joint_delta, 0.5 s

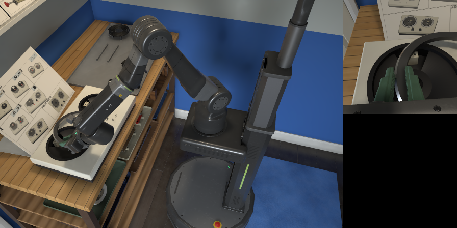R joints -44 43 83 100 -36 106, 596 340 121, 82 -1 -57, -1 -100 0, 16. Torso joints 487. Base. Camera 3 861 1016, 19 -65 -74, -96 -28 0

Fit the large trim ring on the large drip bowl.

R487521463526486476485 B500500500
